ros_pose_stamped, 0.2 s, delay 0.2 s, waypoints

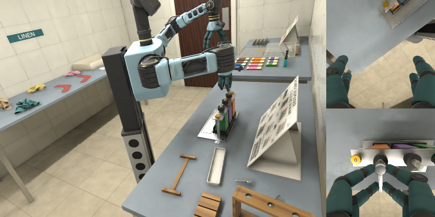R 434 70 201, -1 0 -100, -50 -86 0, 15, tips 19 -16 129, 19 15 129, -19 9 128, -19 -9 128. L 438 288 401, 0 0 -100, -93 -36 0, 112, tips 19 66 131, 19 -67 131, -19 -66 131, -19 66 131. Base. Camera 153 -1004 686, -7 89 -46, 99 -1 -17
right_pose: {position: {x: 0.4340, y: 0.0700, z: 0.2009}, orientation: {x: -0.965, y: 0.261, z: 0.003, w: 0.000}}
right_gripper: {position: 0.0147}
right_thumb: {thumb_x: 0.0191, thumb_y: -0.0157, thumb_z: 0.1291}
right_index: {index_x: 0.0186, index_y: 0.0152, index_z: 0.1295}
right_middle: {middle_x: -0.0186, middle_y: 0.0086, middle_z: 0.1278}
right_ring: {ring_x: -0.0186, ring_y: -0.0086, ring_z: 0.1279}
left_pose: {position: {x: 0.4384, y: 0.2882, z: 0.4012}, orientation: {x: -0.824, y: 0.567, z: 0.000, w: 0.001}}
left_gripper: {position: 0.1117}
left_thumb: {thumb_x: 0.0186, thumb_y: 0.0662, thumb_z: 0.1311}
left_index: {index_x: 0.0186, index_y: -0.0666, index_z: 0.1306}
left_middle: {middle_x: -0.0186, middle_y: -0.0659, middle_z: 0.1307}
left_ring: {ring_x: -0.0186, ring_y: 0.0658, ring_z: 0.1310}
base: {forward: 0.0000, left: 0.0000, turn_left: 0.000}

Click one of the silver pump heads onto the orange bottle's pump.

right_pose: {position: {x: 0.4334, y: 0.0702, z: 0.2034}, orientation: {x: -0.965, y: 0.261, z: 0.003, w: 0.001}}
right_gripper: {position: 0.0000}
right_thumb: {thumb_x: 0.0188, thumb_y: 0.0141, thumb_z: 0.1119}
right_index: {index_x: 0.0186, index_y: -0.0276, index_z: 0.0977}
right_middle: {middle_x: -0.0186, middle_y: -0.0278, middle_z: 0.0983}
right_ring: {ring_x: -0.0186, ring_y: 0.0277, ring_z: 0.0984}
left_pose: {position: {x: 0.4385, y: 0.2877, z: 0.4015}, orientation: {x: -0.824, y: 0.567, z: 0.000, w: 0.002}}
left_gripper: {position: 0.1114}
left_thumb: {thumb_x: 0.0186, thumb_y: 0.0662, thumb_z: 0.1307}
left_index: {index_x: 0.0186, index_y: -0.0665, index_z: 0.1306}
left_middle: {middle_x: -0.0186, middle_y: -0.0658, middle_z: 0.1308}
left_ring: {ring_x: -0.0186, ring_y: 0.0651, ring_z: 0.1313}
base: {forward: -0.0001, left: 0.0002, turn_left: 0.000}
